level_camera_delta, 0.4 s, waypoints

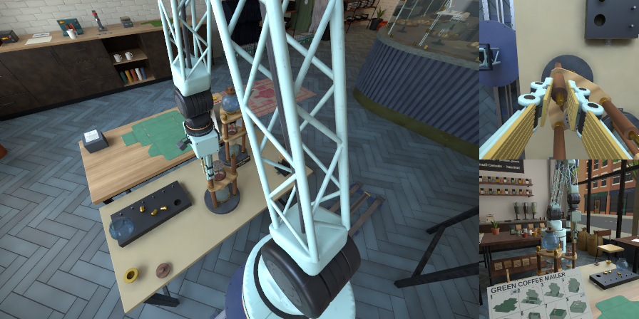R -132 599 458, -1 100 1, -49 -1 87, 22. Base. Camera 1661, 0 75 66, 100 0 0

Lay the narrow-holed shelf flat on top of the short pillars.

R500499500500500500515 B500500500
